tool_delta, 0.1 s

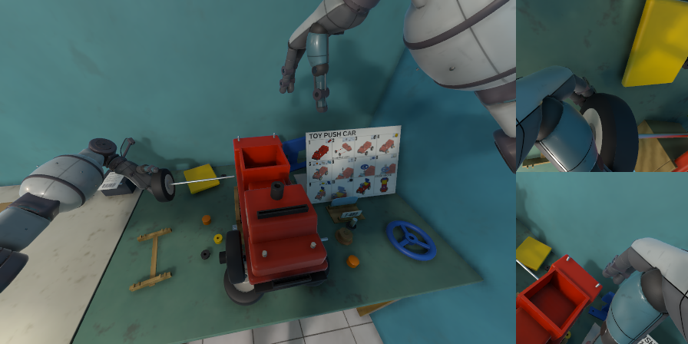R 102 129 422, 0 100 -1, -40 1 92, 119, tips 21 -14 152, 30 130 154, 6 130 155. L -379 485 484, 93 -4 -36, -5 -100 0, 119, tips 22 11 152, 30 -135 150, 6 -135 154. Base. Head -9 41. Camera 1412, 0 66 75, 100 0 0

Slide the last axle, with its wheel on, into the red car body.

R500500500t500500500 L502500502500499500491t496479502i497526506m502525502 B500500500 E499500
